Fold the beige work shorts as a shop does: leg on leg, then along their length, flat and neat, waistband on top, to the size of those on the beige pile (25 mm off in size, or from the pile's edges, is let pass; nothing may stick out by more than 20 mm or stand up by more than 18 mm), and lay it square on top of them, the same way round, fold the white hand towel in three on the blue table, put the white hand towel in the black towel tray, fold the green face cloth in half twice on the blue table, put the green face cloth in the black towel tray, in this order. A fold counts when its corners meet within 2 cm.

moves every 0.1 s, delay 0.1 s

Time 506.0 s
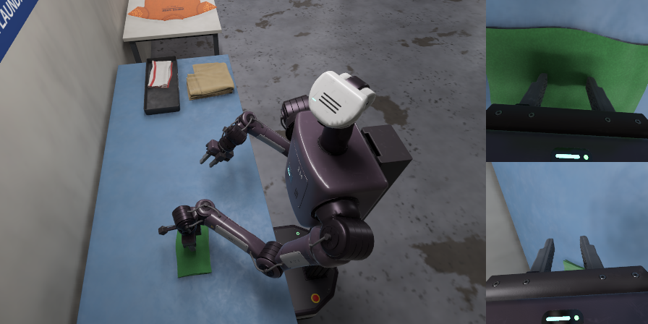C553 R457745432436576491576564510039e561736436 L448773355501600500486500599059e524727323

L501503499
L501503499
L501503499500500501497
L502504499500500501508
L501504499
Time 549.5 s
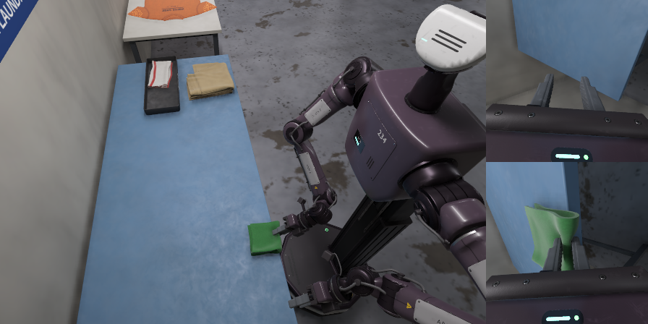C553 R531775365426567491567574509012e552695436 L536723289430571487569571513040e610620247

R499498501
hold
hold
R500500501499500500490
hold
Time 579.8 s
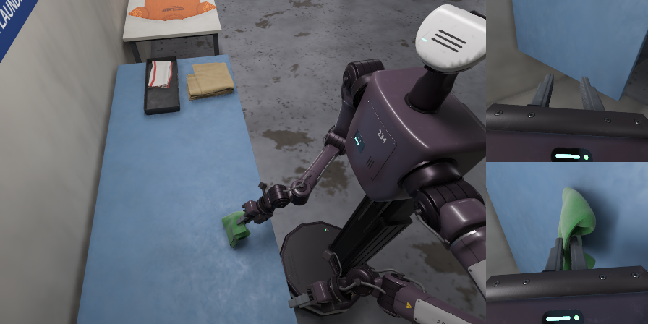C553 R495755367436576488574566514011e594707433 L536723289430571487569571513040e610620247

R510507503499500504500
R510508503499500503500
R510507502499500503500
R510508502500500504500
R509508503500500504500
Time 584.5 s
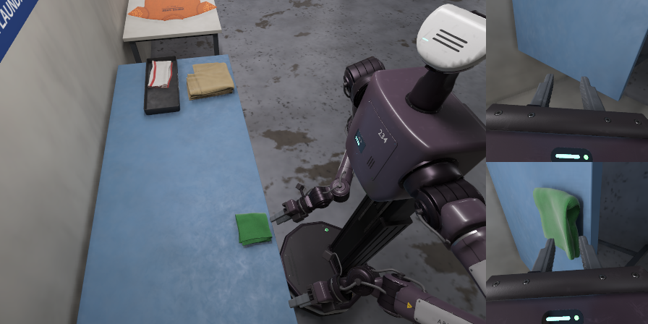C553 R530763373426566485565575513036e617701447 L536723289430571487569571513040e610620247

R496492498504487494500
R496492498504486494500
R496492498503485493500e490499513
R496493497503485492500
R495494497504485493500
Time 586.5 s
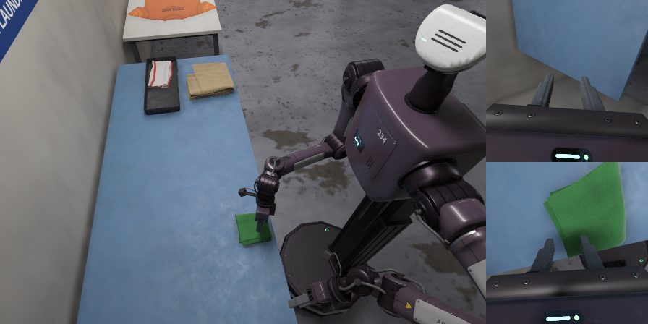C553 R514758365490595472514529595039e592707428 L536723289430571487569571513040e610620247

R500500501500499500503e489500503
R497501500502494499500e484499494
R493501497504487499500
R492501495505485499500
R492501496506485498500
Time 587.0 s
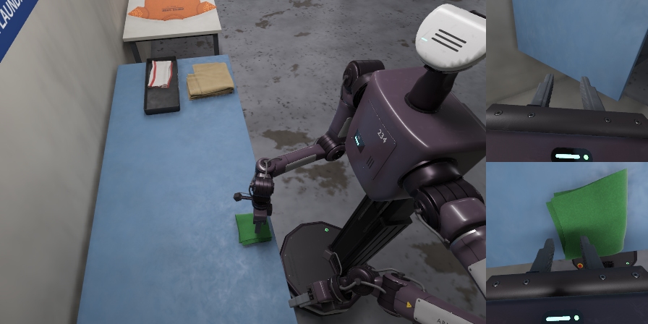C553 R512759364495597475501525597042e584706425 L536723290430571487569571513040e610620247

R493501497506486498500
R494501498505487499500
R497500500503492500500e482495496
Re486497502
R500499502500499500500
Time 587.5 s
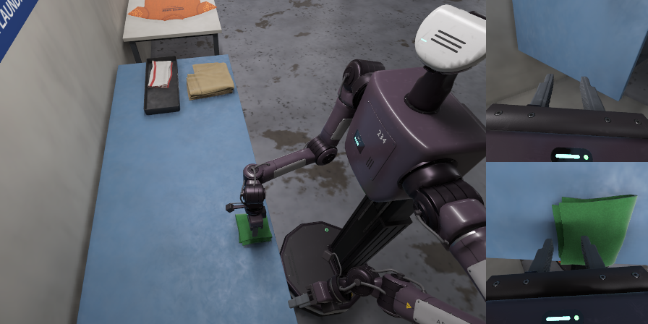C553 R508759362501599483481517597042e573703419 L536723289430571487569571513040e610620247

R498500500502495499500e485495498
R496501498504490499500
R494502499504488501500e484494497
R494502499503488502500e490496499
R495502500503489502500e492496500
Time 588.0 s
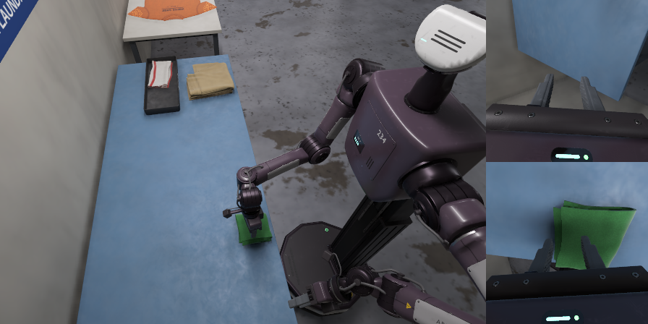C553 R506760362503599489467511594042e566701418 L536723289430571487569571513040e610620247

R496503499503490502500e489495501
R496503500502490502500
R496503500502490501500
R496503500503491501500
R497503499502492502500
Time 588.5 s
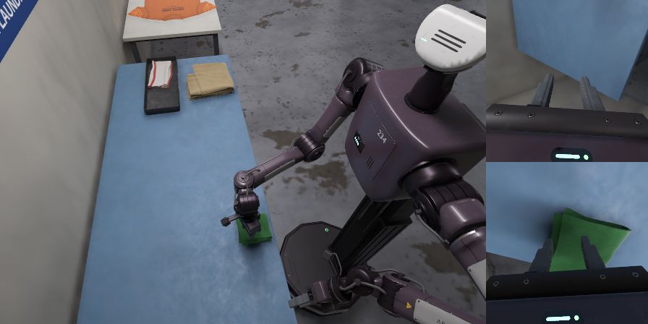C553 R503762361502600495449505586042e561698419 L536723289430571487569571513040e610620247

R498503500502492502500
R498502500502493501500
R497502500502493501500
R498502500501494501500
R499501501
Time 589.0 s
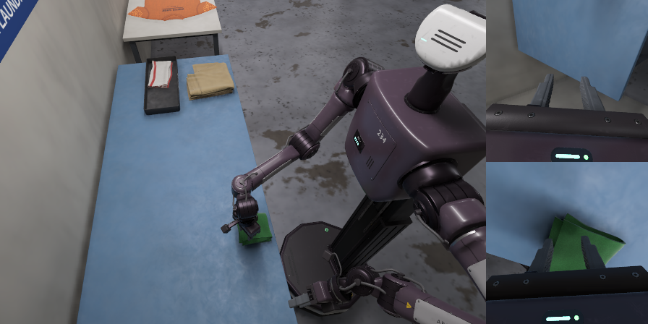C553 R501764360500600500437500577042e556696419 L536723289430571487569571513040e610620247

R500500502500499500500
hold
hold
R500500500500501500492
R498502499500503500500
R497504497500504501500
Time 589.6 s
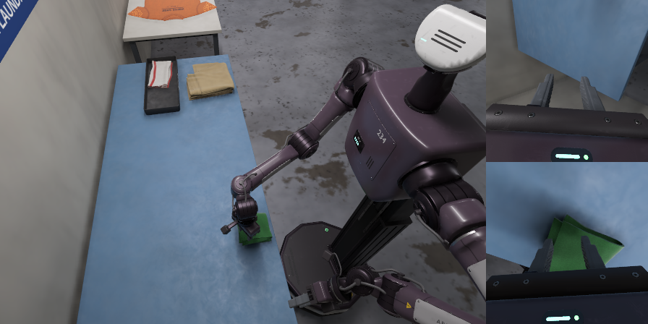C553 R501765360500600500436500577042e555695420 L536723289430571487569571513040e610620247

R496505497500505501500
R496506498500506500500
R497506498500506500500
R498507499500505501500
R499508500500505501500
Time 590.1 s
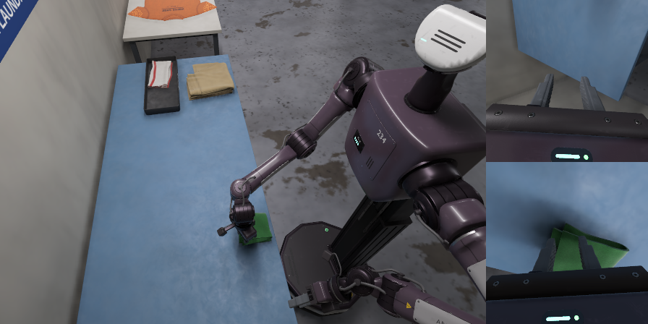C553 R498768358500600501444500583034e552694419 L536723289430571487569571513040e610620247

R500509501
R500508501499501500500
R501508501
R501507501
R501506501
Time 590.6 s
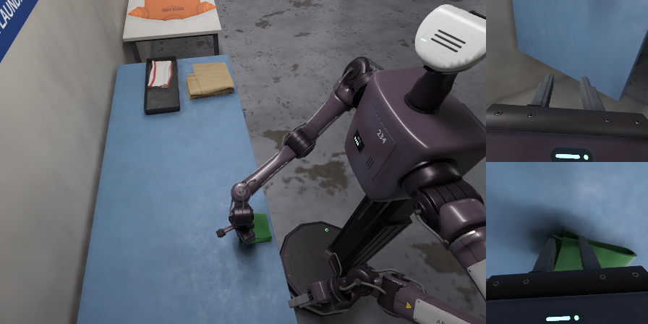C553 R497773358500600500448500585034e551693419 L536723289430571487569571513040e610620247

R501505501
hold
hold
hold
hold
hold
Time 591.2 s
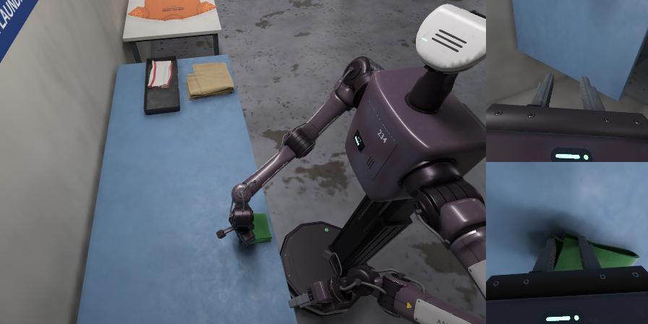C553 R497775358499600500448499585034e551693418 L536723289430571487569571513040e610620247

R502502501500501500493
R501502500
R501502500499502500500
R501502499499503500490
R501502499500503500490
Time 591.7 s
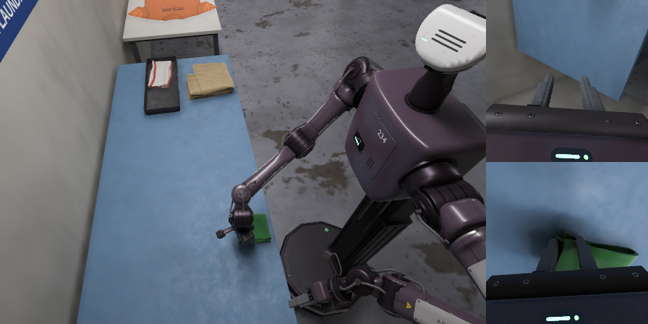C553 R497775357499600500450499586025e551692418 L536723289430571487569571513040e610620247

R501502499500504500495
R501502499499504500503
R502502499
R502502499499501499500
hold
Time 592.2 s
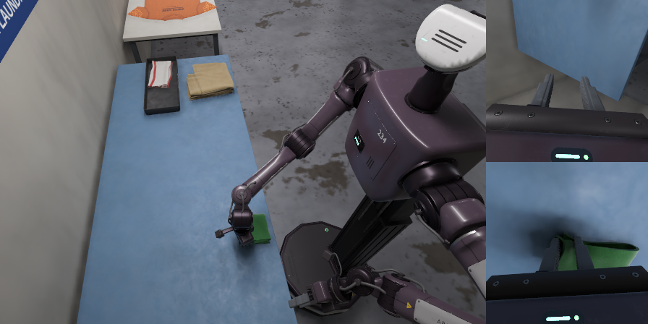C553 R497775356499600500454499589022e551692417 L536723289430571487569571513040e610620247

hold
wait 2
R502500501
R502497501
R502494501
R502491501500500501504
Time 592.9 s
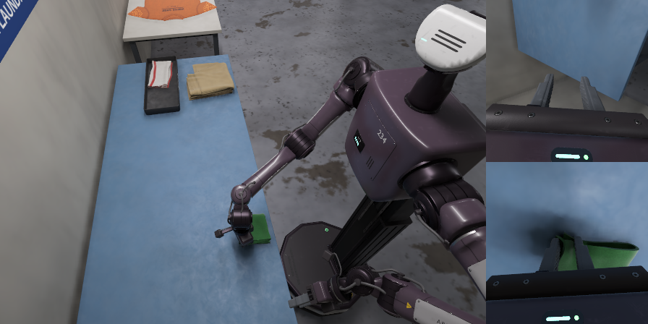C553 R497774356500600500455500589022e551692417 L536723289430571487569571513040e610620247

R502489501
R501486501500500500512
R501485501
R501485500500500500520
R501486500e504502495
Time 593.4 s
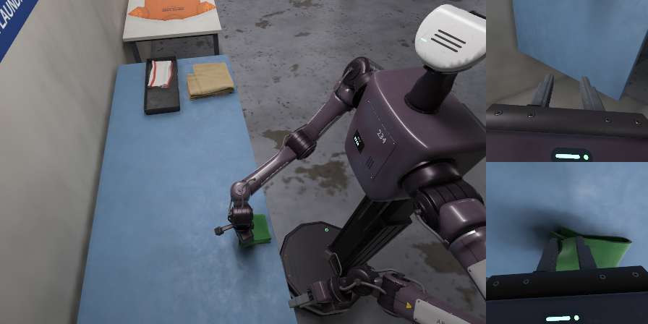C553 R497768356499600500455500589033e552693417 L536722289430571487569571513040e610620247

R501488501
R501491502
R501494501
R501497501
hold
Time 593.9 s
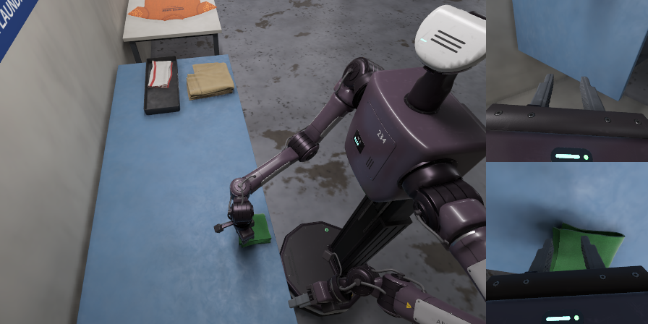C553 R497763356499600500455499589042e554694416 L536723289430571487569571513040e610620247

R501499501
hold
R501500501500500500489
R502500501500497500500
R502501500500494500500
R502502499499492500500
R502503499499490500500
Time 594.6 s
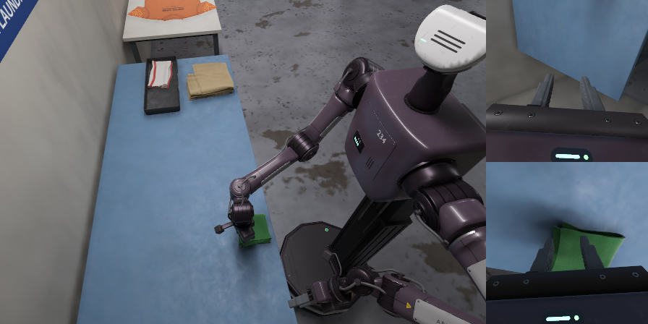C553 R497763356499600500451499587032e554694416 L536723289430571487569571513040e610620247

R502504499500489500500
R503505499500488500500
R503506499500487500500
R502506500500486500500
R502507500500486499500
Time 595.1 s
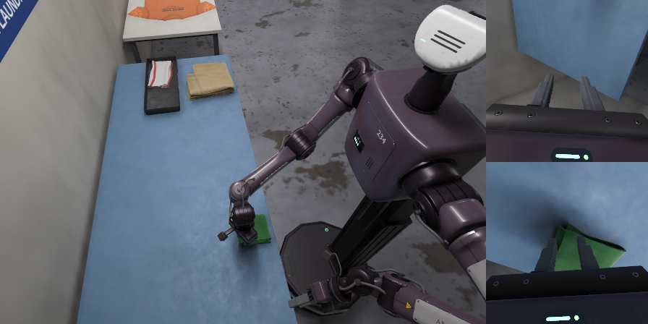C553 R498766355500600500433500574031e551692416 L536723289430571487569571513040e610620247

R502507500499486499500
R502507500499489500500
R502508501500493500500
R501507501
R500507501
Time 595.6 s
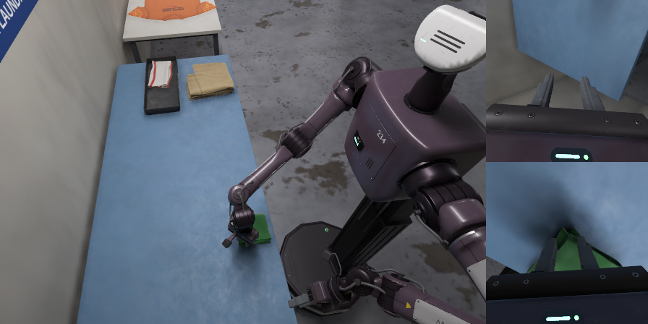C553 R499771354501600500418500558031e547690416 L536723289430571487569571513040e610620247

R501508501
R501507501
R501505501
R502504501
R502503501
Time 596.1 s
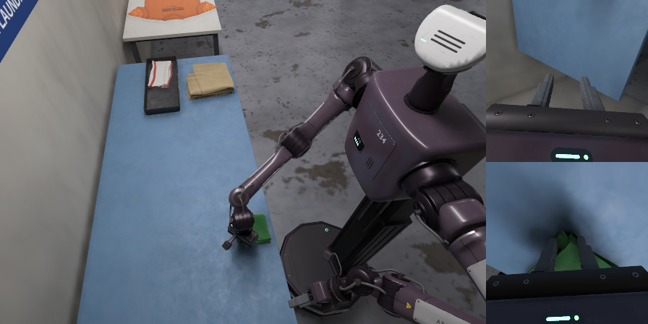C553 R498775354501600500418500557031e547689416 L536723289430571487569571513040e610620247

R501502501499500500490
R500502501499501500490
R500502500500502500500
R499502500500503500500
R498502500499503500500
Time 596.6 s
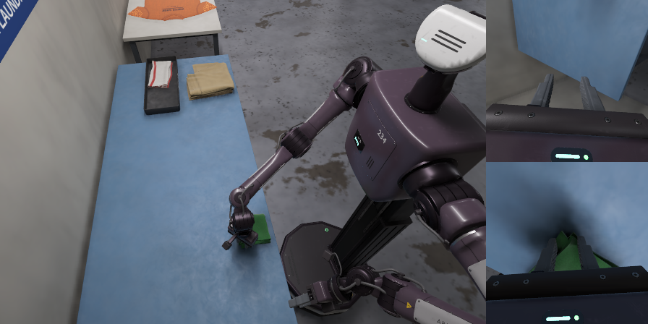C553 R498775354500600500419500558031e547689415 L536723289430571487569571513040e610620247

R499502500499503500490
R499502500500503500490
R498502500500503500490
R498502500499503500490
hold
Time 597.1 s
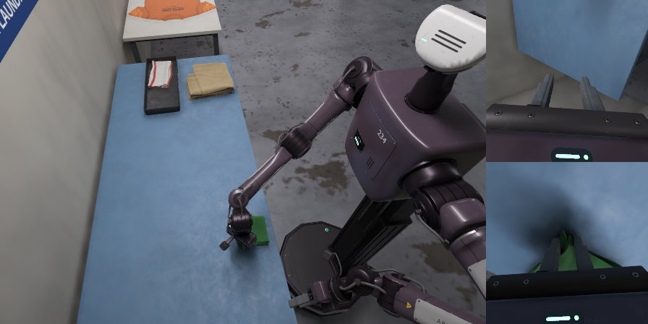C553 R497775353500600500422500562021e546688414 L536722289430571487569571513040e610620247

R501502502500501500500
hold
hold
hold
R502499502500500500503
R502497502500500500507
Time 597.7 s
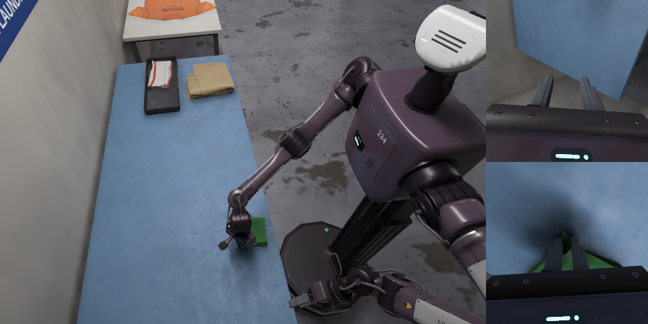C553 R496775353500600500423500564013e546688414 L536723289430571487569571513040e610620247

R501496502
R501494501499500500513
R502491501
R502488501500500500508
R501486502e503501499
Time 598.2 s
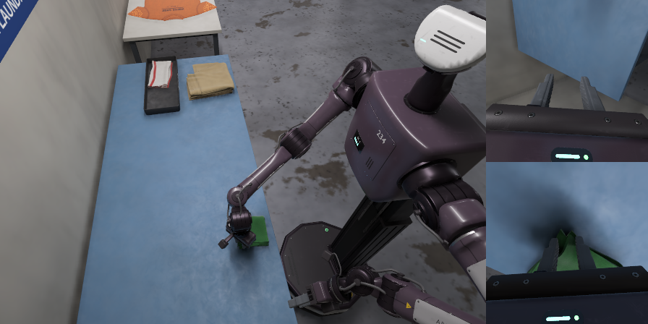C553 R496772353501600499423501564032e546689415 L536723289430571487569571513040e610620247

R500484501500500500508
R501485501
R501486501
R501488501
R501491501
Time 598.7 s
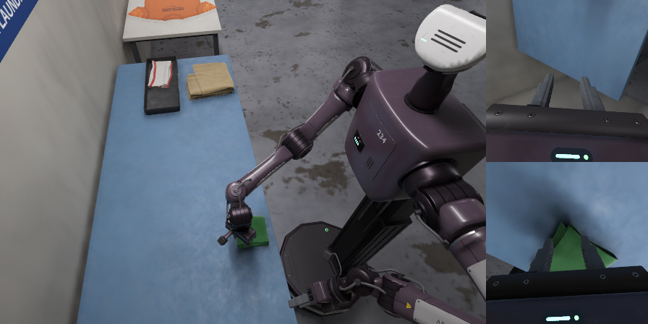C553 R496764353501600500423501564042e548690415 L536723289430571487569571513040e610620247

hold
hold
hold
hold
R502499502500504501500
R503499504500509501500
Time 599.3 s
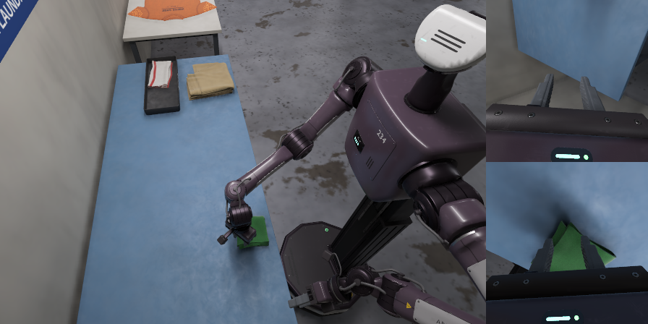C553 R496763353501600500423501564042e548690414 L536723289430571487569571513040e610620247

R504499506500511500500
R504499506500511500503
R504499505500512500500
R504500506500513500500
R504500506500513500500
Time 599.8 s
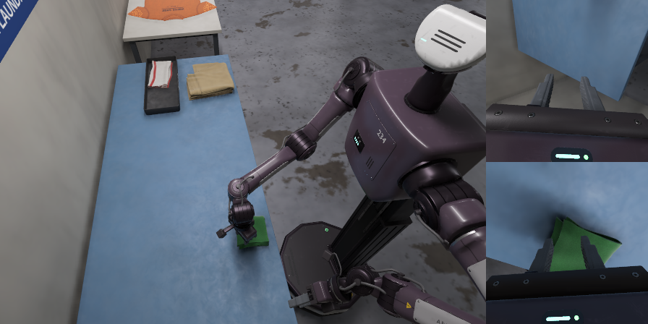C553 R498763355500600500439500580042e552693416 L536723289430571487569571513040e610620247

R505500506500514500503
R504499506500515500500
R504500507500515500500
R504500506500515500500
R505500507500516500500
